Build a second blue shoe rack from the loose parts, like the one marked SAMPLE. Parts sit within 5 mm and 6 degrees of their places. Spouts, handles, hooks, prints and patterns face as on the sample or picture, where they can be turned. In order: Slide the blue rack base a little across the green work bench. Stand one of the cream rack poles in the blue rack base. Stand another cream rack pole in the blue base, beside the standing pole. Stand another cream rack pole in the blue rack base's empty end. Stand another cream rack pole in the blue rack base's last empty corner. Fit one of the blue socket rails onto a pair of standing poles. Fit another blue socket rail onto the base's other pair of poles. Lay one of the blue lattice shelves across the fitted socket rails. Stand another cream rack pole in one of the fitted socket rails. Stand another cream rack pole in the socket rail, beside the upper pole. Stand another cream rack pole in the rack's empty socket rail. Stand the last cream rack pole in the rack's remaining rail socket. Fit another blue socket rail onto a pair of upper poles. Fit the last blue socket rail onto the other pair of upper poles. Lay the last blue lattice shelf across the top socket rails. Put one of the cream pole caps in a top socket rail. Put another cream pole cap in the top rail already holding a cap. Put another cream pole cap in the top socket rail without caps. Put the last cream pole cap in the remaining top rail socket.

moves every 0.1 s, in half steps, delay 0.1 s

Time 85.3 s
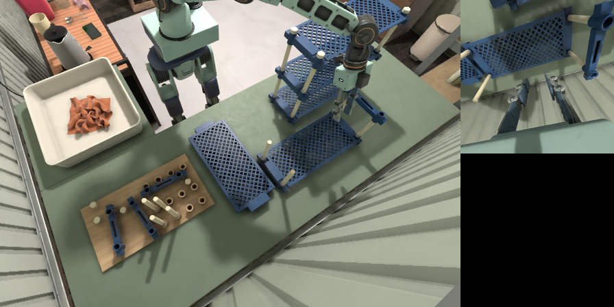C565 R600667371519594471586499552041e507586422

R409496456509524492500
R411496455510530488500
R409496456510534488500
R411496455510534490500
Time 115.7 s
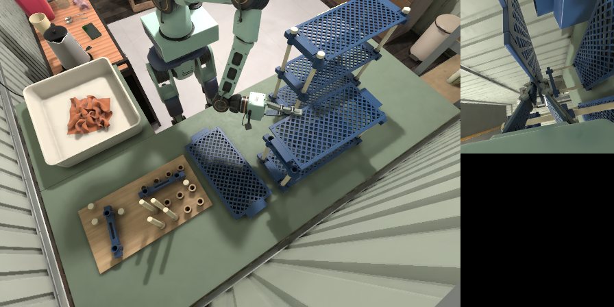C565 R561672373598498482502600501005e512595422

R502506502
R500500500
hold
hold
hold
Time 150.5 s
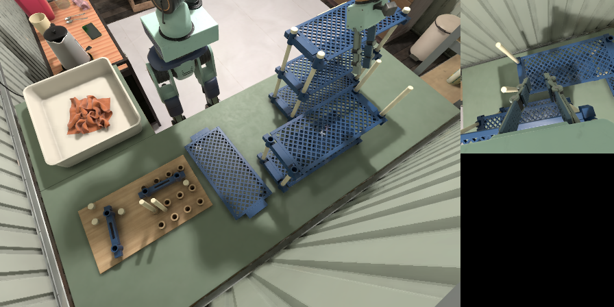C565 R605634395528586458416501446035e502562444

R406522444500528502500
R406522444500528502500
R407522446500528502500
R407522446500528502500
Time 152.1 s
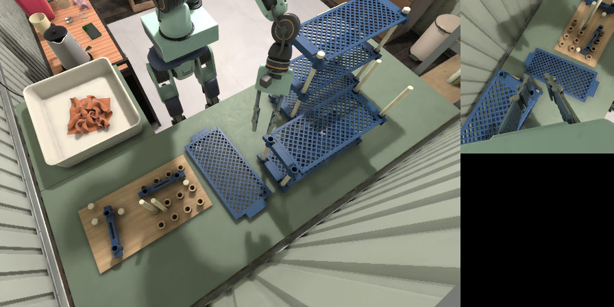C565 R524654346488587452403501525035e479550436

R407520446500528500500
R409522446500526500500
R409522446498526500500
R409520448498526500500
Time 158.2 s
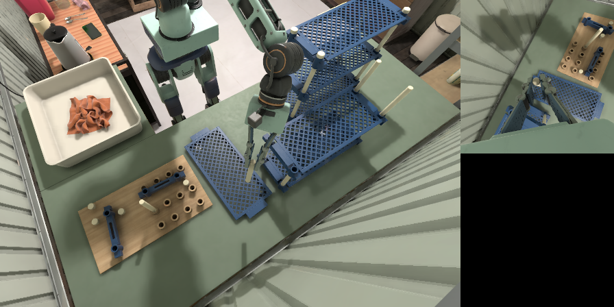C565 R519643314486586452404500528015e480562417

R596464521500474498500
R596464521500474500500
R596470521500474500500
R590480520500478498500
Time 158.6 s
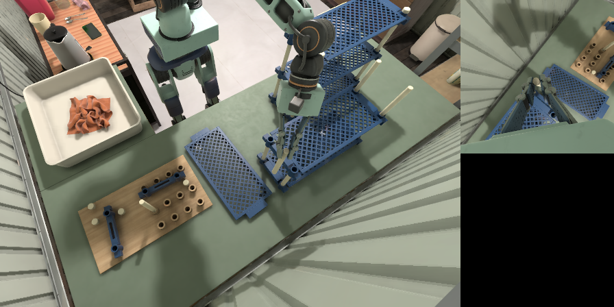C565 R540635318496587450400500507015e485564419

R566496515500486498500
R539512508
R517512503
hold
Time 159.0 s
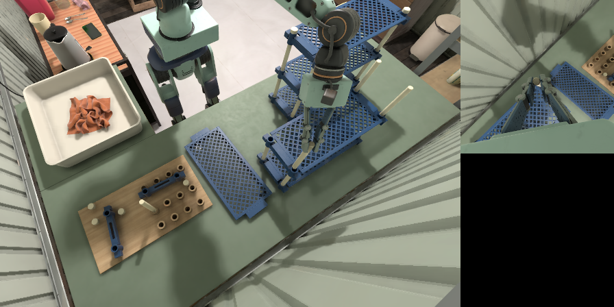C565 R554633322502587450400500496015e490569418

hold
hold
R499508496498500500500
R499514494
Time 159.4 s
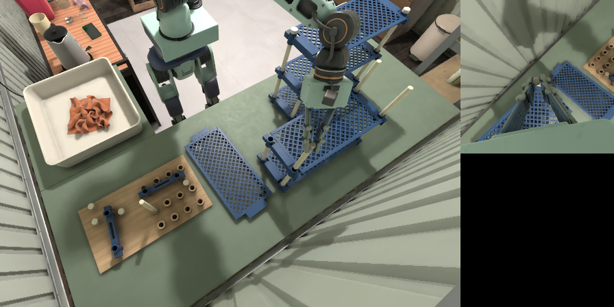C565 R556634322503587450400501496015e491569418

R499514496498500502500
R500512498
R500512500
R498516500
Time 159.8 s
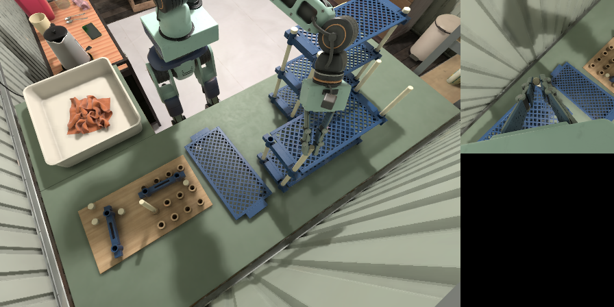C565 R556637321502586449400500496015e491570418

R498526500502500500500
R498536498502500502500
R500546500
R500540500
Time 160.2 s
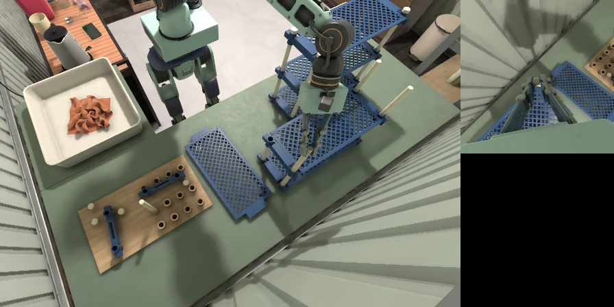C565 R555640321502586449400500496015e491571417

R500536500
R500534500505500503500
R500536498
hold
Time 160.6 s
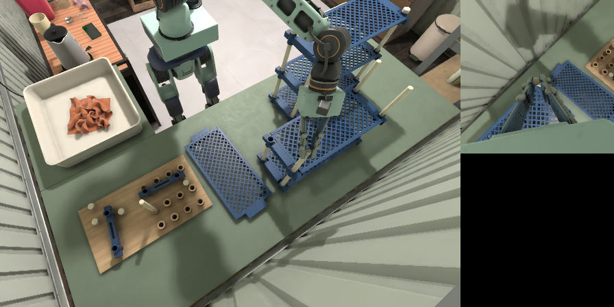C565 R555643321502586449400500496015e492571417

hold
R500520500502500502500
R500508500500500500515
R500504500
hold
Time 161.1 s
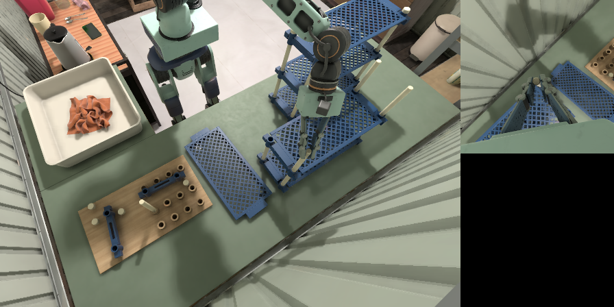C565 R555643321502586448400500496016e492570418

hold
hold
hold
R500486500
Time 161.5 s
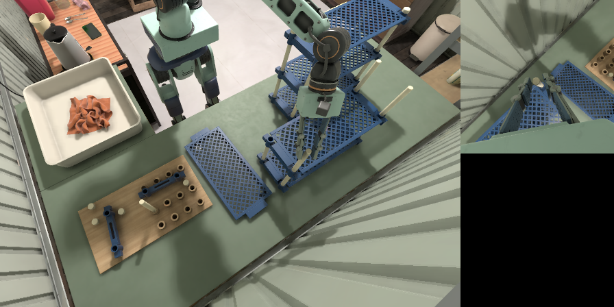C565 R555643321502586449400500496030e492571418

R500468500
R498452500
R493450497
R472460492502500500500e476484495
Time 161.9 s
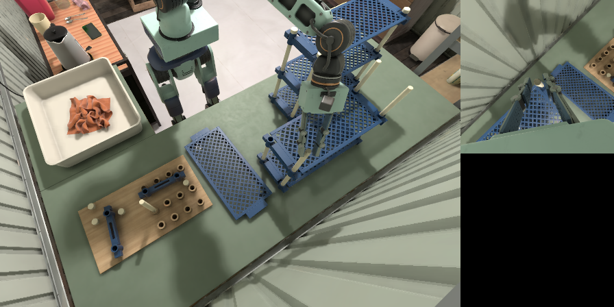C565 R555637321502586449400500496030e491570418

R446480487e460474494
R418502480504502501500e450468494
R406518479508502500505e447470493
R399526478510502500500e445474491
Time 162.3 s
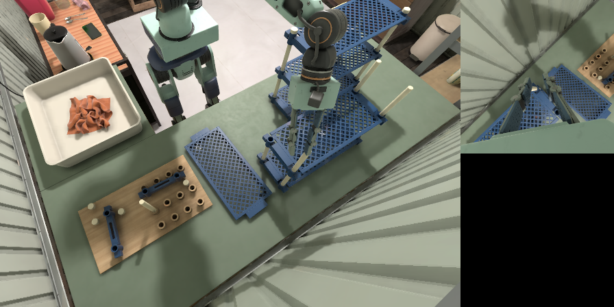C565 R544632318502587450400500497030e483564417

R399528478508502500500e447482489
R399530478508502500500
R401530478508502500500
R401532478508502500500
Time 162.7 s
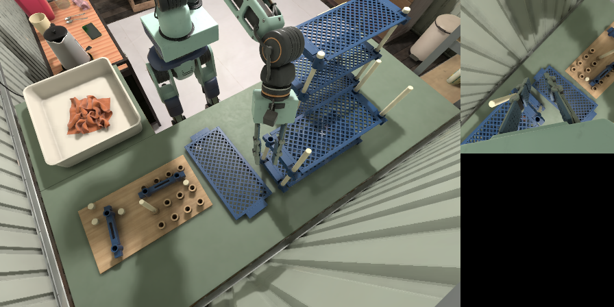C565 R522639314501590456400500498035e471560415

R401534478508502500500
R397534479510502500500
R399534478510502500500
R399536478508502500500
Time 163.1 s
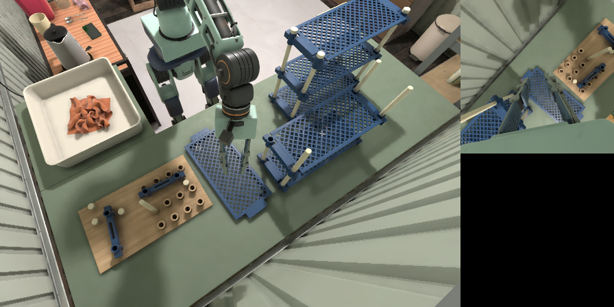C565 R500646309501592462400501499035e461559411

R404536479508502500500
R404536481508502500500
R404536479508502500500
R402538480508502500500
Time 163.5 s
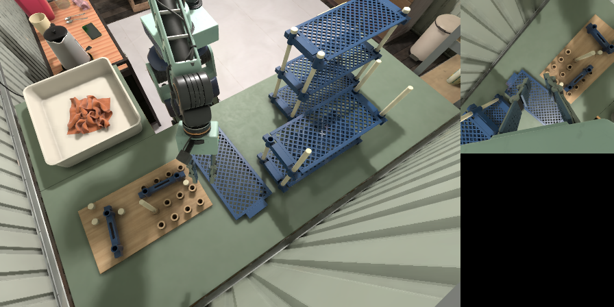C565 R478654304500595468400501501035e451562406

R399538478508502500500
R399538478506502501500
R402538480507502503500
R404538481508504500500
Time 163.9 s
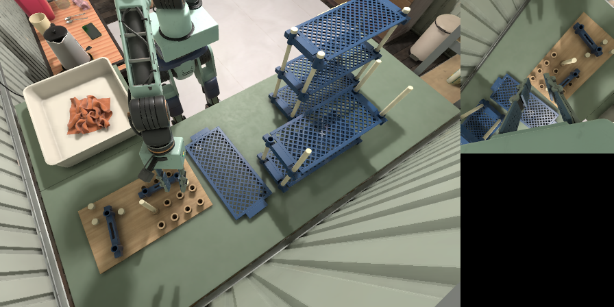C565 R456662299500597474400501502035e442568400

R402540480508504500500
R406544479506502501500
R417546483506500501500e455556473
R438544489
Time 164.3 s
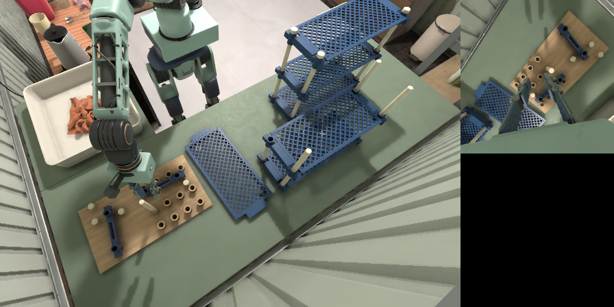C565 R437670295499598480400500504035e433579393

R463536491
R487518497
hold
hold
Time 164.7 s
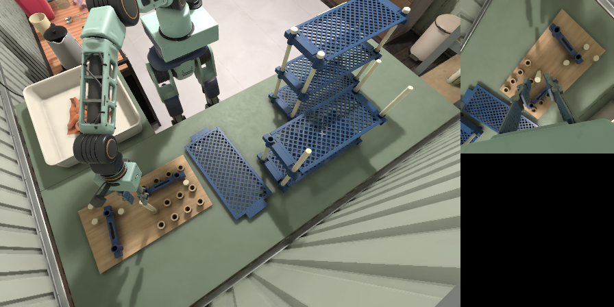C565 R425679293499598482400500504035e427586390

R502500500
hold
hold
R500516500500502500500
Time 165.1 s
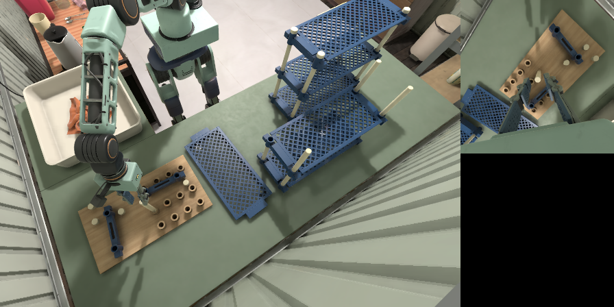C565 R425679293499598482400500504035e428586390

R500534500
R500548500
R500550502
R500538502
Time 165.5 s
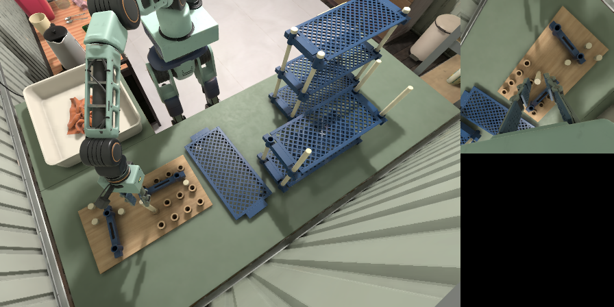C565 R425685293499598482400500505035e428588389

R500520500
R500508500
hold
R500500500500500500465
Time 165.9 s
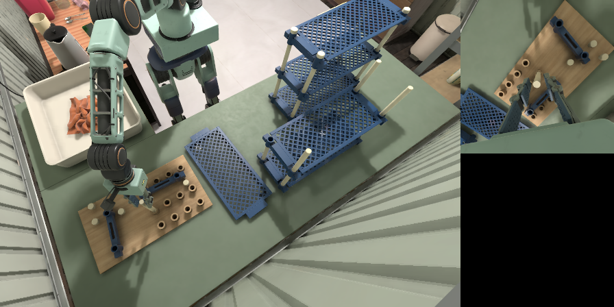C565 R425691293499598482400500505035e427591388

hold
hold
hold
hold
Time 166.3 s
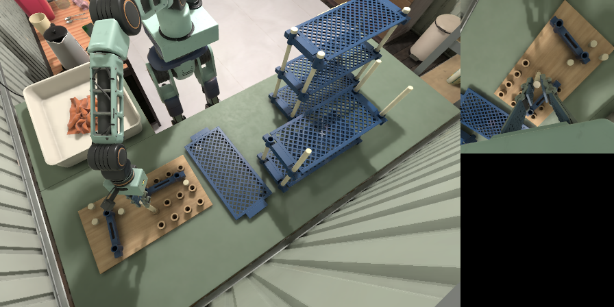C565 R425691293499598482400500505016e427591388

hold
hold
hold
R500482500
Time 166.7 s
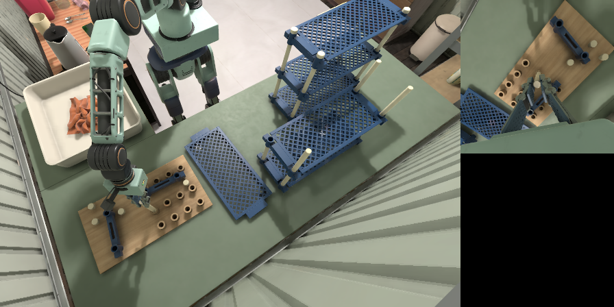C565 R425691293499598482400500505015e427591388

R500464500
R505448503
R513440505
R539436518
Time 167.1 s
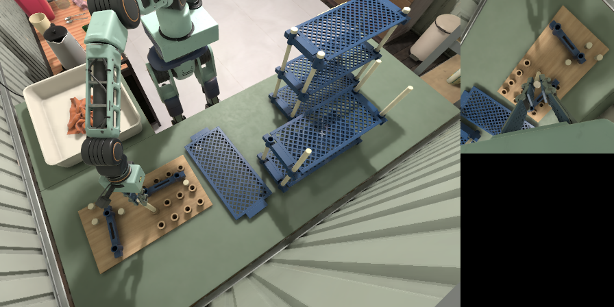C565 R426682293499598482400500505015e428587389

R564438531502498500500
R582448540
R587456543
R589460545500498500500
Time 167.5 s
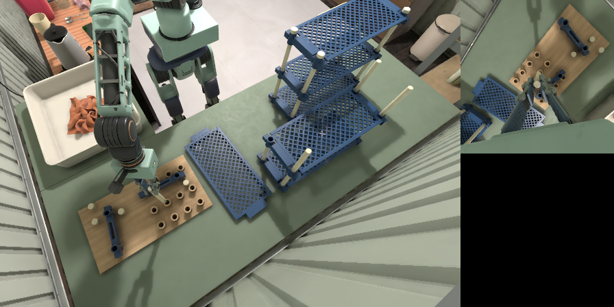C565 R438671299499598482400500504015e434575395

R589462545
R589462545502498500500
R589462545502498500500
R589462545502498500500e529470531
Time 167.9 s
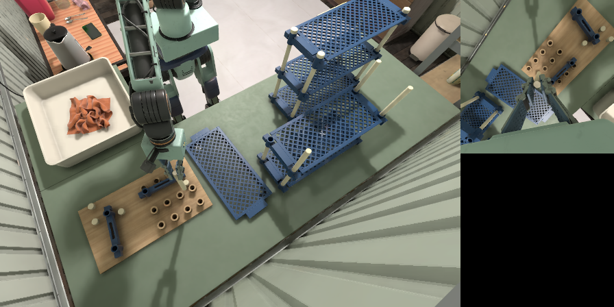C565 R460661310499598482400500502015e443564403

R592462546502498500500
R589462545502498500500
R589462545500498500500
R589464545500498500500
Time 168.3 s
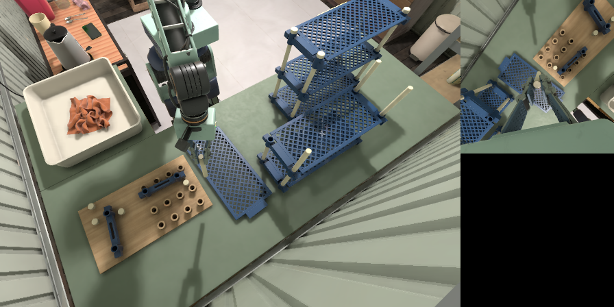C565 R480653320499598482400500501015e450558411

R592462546
R589462545502496500500
R589462545
R589464545500498498500
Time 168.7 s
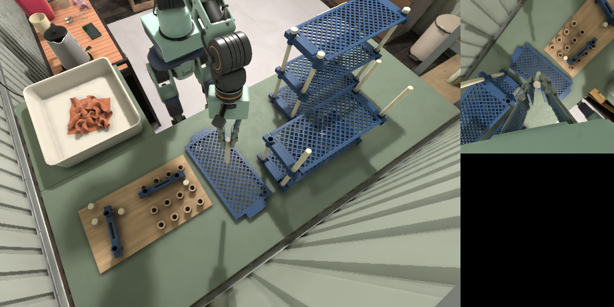C565 R500644331500598482400499499015e458554417

R591462544
R591462544500498500500
R591464544
R589472545502498500500
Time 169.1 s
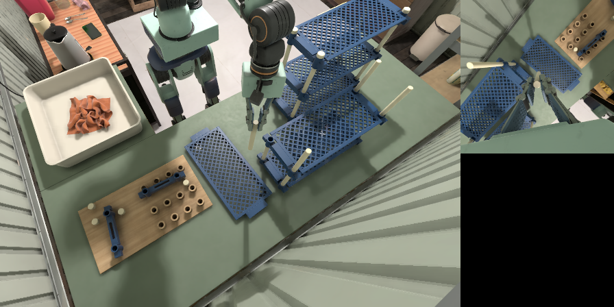C565 R520636341500598482400500498015e465553421

R582480542e531510502
R560498530e522510499
R536514517
R516512507
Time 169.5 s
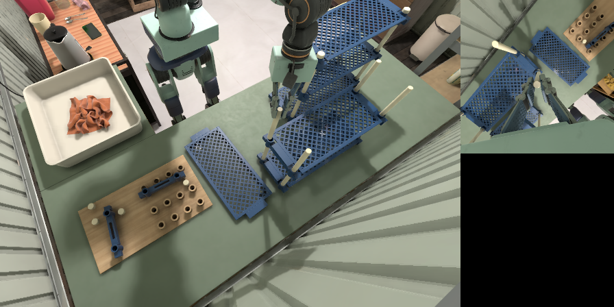C565 R536633349500598483400500497015e473555422

hold
R500500500
hold
hold
hold
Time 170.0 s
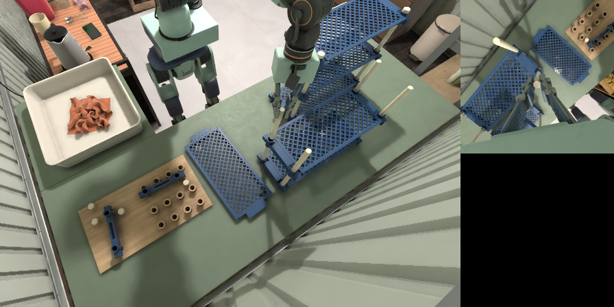C565 R537634349501598483400500497015e474555422

R498510500498498500500
R498522498
R498520498
R498518500
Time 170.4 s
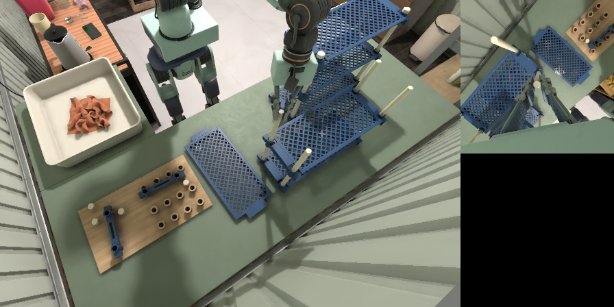C565 R537637349500598482400500496015e474555422

R500522500
R500534500
R500536498500502502500
R500532498
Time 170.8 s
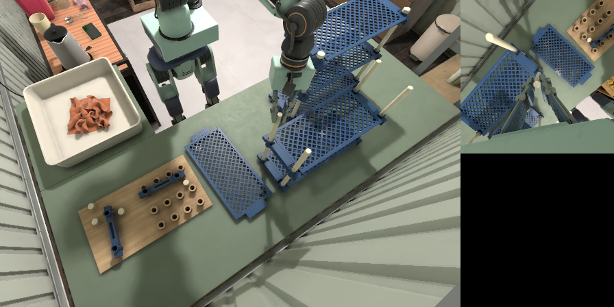C565 R537642349501598482400500497015e474556422

R500526498500500502500
R498528500502500502500
hold
R500528500503500504500
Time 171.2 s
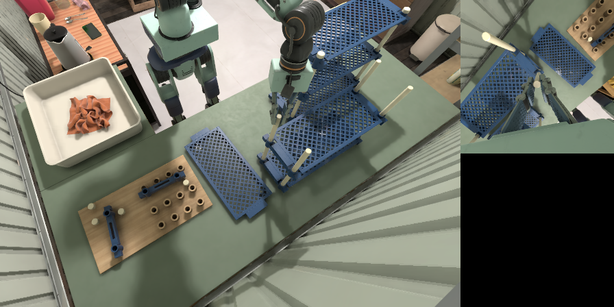C565 R537643349501598482400500497015e474556421

hold
hold
R500516498502500502500
R500506498500500500515
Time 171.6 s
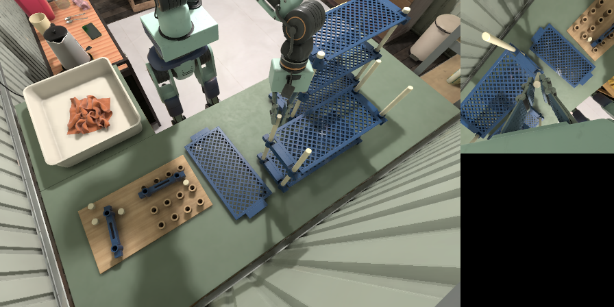C565 R537643349501598481400500497015e475556421

R500504500
R500502500
hold
hold
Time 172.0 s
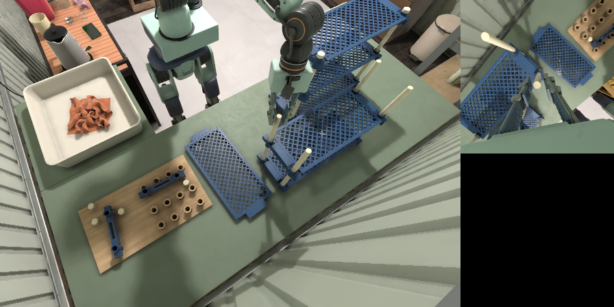C565 R537644349501598481400500497030e474556422

hold
R500486500
R500468500
R500452500
R495448497
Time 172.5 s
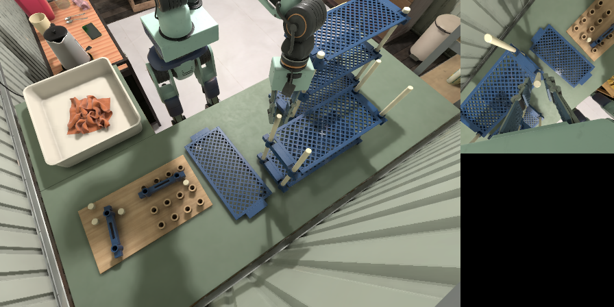C565 R537640349501598481400500497030e474555422

R477462487
R454480475498498500500
R431502462496496499500
R415518455493494497511
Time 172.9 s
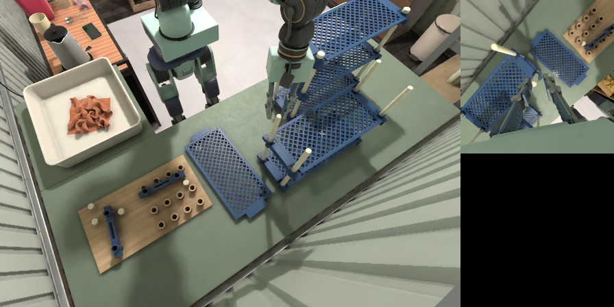C565 R532632346501598481400500496030e471553423

R410530452491494498500
R410536452489494498500
R412538453489494498500e454490497
R411540455489494498500
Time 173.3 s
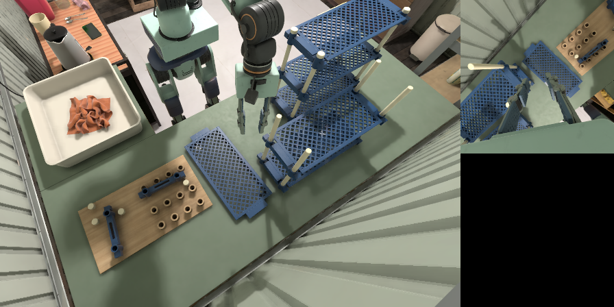C565 R513638336503597475400501492041e461550424

R413542457489494498500
R415544457489494498500
R418544458491494498500
R416544459491494498500
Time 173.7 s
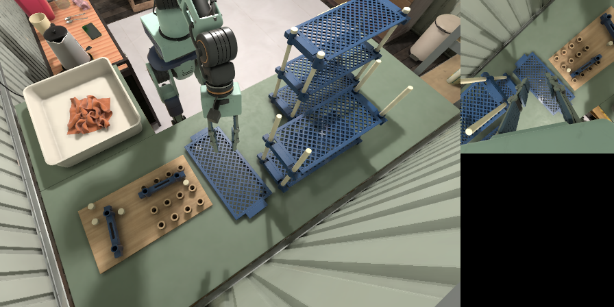C565 R493647326507594467401502487041e452549422

R415544457489492498500
R413546457489492498500
R416548459489494498500
R418548460489494498500
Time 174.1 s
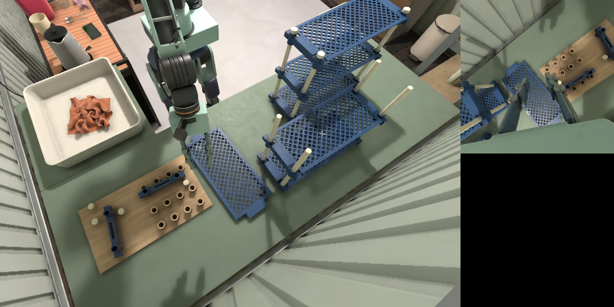C565 R474657316510592461402503481041e443552417

R416548459489494498500
R416548459489494498500
R416548459489494498500
R416546459489494498500
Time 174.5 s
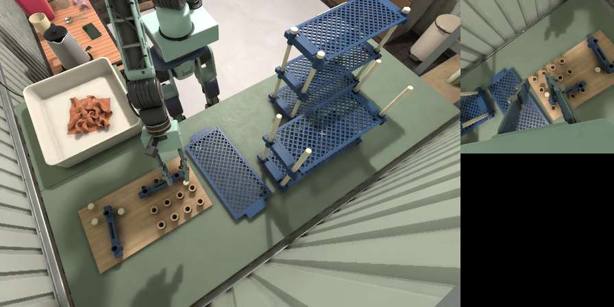C565 R456668307513588455403503476041e431558411

R416548459489494498500
R416548459489494496500
R416548459489494496500
R416546459489494498500
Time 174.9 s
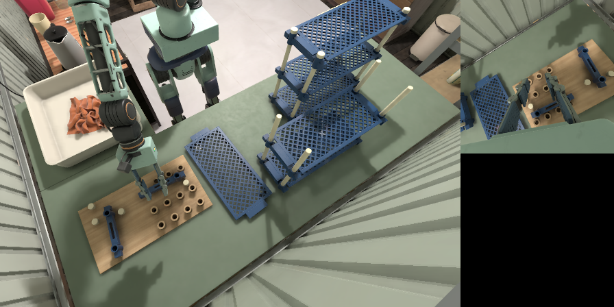C565 R437679298517584449404502471041e415569405

R416548459489494498500e414582490
R416548459489494498500e415590495
R416548459489494498500e428594497
R416548459489492498500e438600499
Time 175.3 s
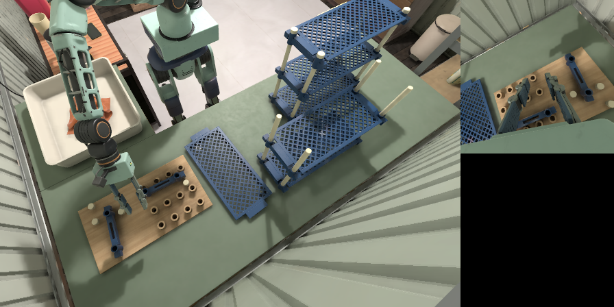C565 R419689289521580444406502467041e397586402

R416548459489492496500
R418548460489494496500
R420554460489496498500
R431556463492496500500
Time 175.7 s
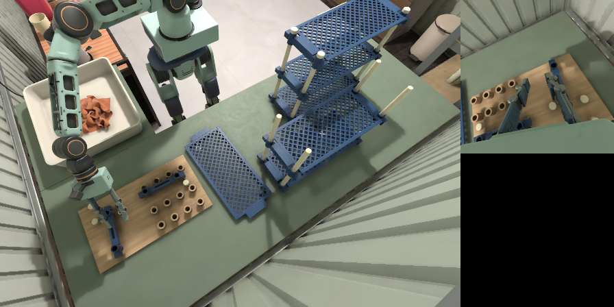C565 R400700280527576440408501461041e386611401

R450552476
R472540485
R488520492
R497506496498502500500
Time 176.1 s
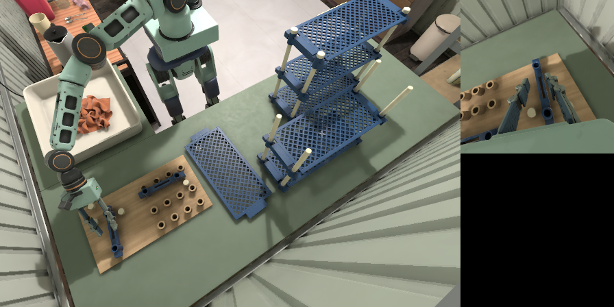C565 R388711274528574438409501459041e388630398

hold
hold
hold
hold
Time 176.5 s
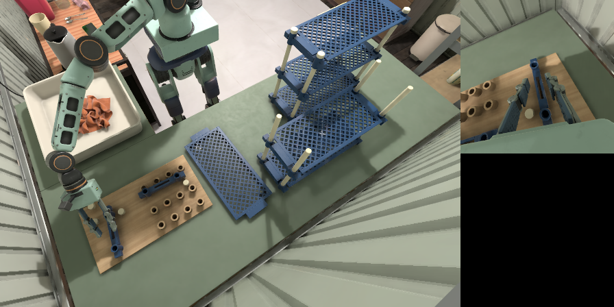C565 R388712274528573438409500460041e388631398

R502500500
hold
R502500500
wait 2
R500518502
R501536504
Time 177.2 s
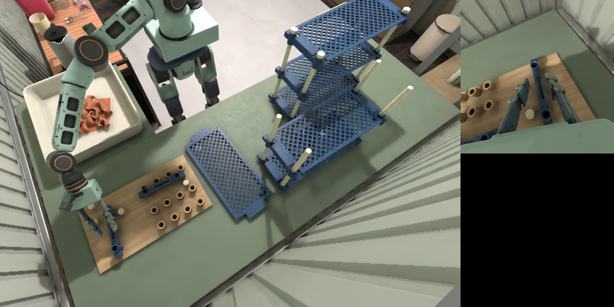C565 R388712274528573438409500460041e389631398

R500552502
R498552498
R500542500
R500522500
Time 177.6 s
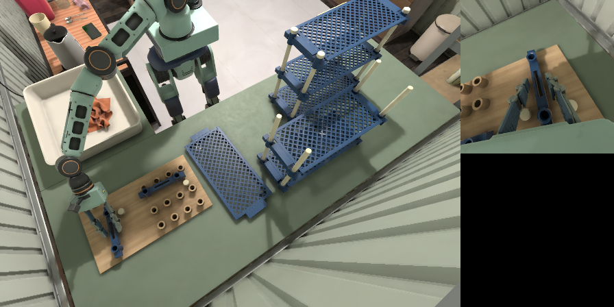C565 R388723274528573438409501459041e392639397

R498508500
hold
hold
R502500502500498500460
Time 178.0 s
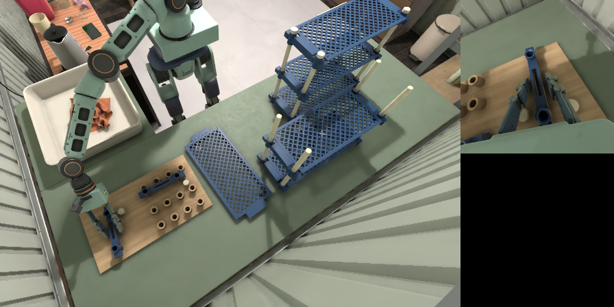C565 R388724274528573438409500460041e393642396

R500500500
R500500500500500500500
hold
hold
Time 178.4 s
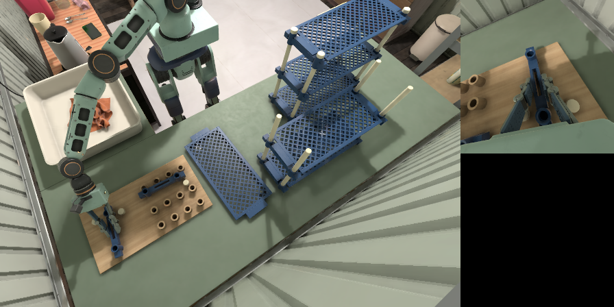C565 R388724274528573438409500459022e394642396

hold
hold
hold
R500488500
R500474500
